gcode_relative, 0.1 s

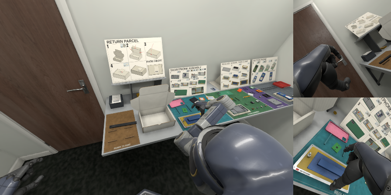R 341 -621 96, 0 -1 -100, 96 -28 1, 72, tips 15 -13 123, 16 106 123, 6 44 74, -10 41 66, -22 39 60. L 430 279 174, 64 -50 -57, -45 35 -82, 42, tips 15 -8 118, 15 -86 119, 7 -44 74, -10 -40 66, -21 -39 60. Base. Head -30 40. Camera 106 -44 664, 66 -38 -65, -50 -87 0

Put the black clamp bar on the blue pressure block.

T1 G91 G1 X5.7 Y14.1 Z3.9 A0.7 B0.2 C0.0 S47.3
T1 M100 (thumb) 0.0 3.0 -2.0
T1 M100 (index) 0.0 -4.0 -5.0
T2 G91 G1 X0.0 Y0.0 Z0.0 A0.0 B0.0 C0.0 S42.3
